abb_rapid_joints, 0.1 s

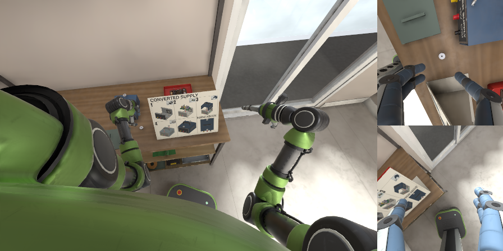R joints 4 5 131 45 -99 112, 515 -169 1241, 43 6 -90, -18 -97 -15, 126, tips 0 -75 146, 12 74 147, -12 74 147. L joints 42 0 100 22 -69 143, 423 476 1005, -3 0 -100, 99 12 -3, 57, tips 0 37 145, 12 -37 147, -12 -36 146. Torso joints 838. Base. Camera 80 10 1825, 44 16 -89, 33 -94 0
T_ROB_R: MoveAbsJ [3.8,5.1,131.1,44.9,-99.2,112.4], vmax, fine, tool0;
T_ROB_R: g_MoveTo 126.1;
T_ROB_R: Set_thumb [0.0,-74.9,145.6];
T_ROB_R: Set_index [11.5,73.7,146.7];
T_ROB_R: Set_middle [-11.5,73.7,146.7];
T_ROB_L: MoveAbsJ [41.6,0.1,99.6,22.1,-68.6,143.0], vmax, fine, tool0;
T_ROB_L: g_MoveTo 56.6;
T_ROB_L: Set_thumb [0.0,37.2,145.3];
T_ROB_L: Set_index [11.5,-36.5,146.7];
T_ROB_L: Set_middle [-11.5,-36.4,146.4];
Set_torso [838.1];
Set_base [0.0,0.0,0.0];

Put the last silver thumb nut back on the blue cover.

T_ROB_R: MoveAbsJ [3.8,5.1,131.2,44.9,-99.3,112.4], vmax, fine, tool0;
T_ROB_R: Set_index [11.5,73.6,146.8];
T_ROB_R: Set_middle [-11.5,73.6,146.8];
T_ROB_L: MoveAbsJ [41.6,0.0,99.7,22.1,-68.7,143.0], vmax, fine, tool0;
T_ROB_L: g_MoveTo 56.8;
T_ROB_L: Set_thumb [0.0,37.3,145.2];
T_ROB_L: Set_index [11.5,-36.4,146.8];
T_ROB_L: Set_middle [-11.5,-36.7,147.0];
Set_base [1.7,1.4,0.0];
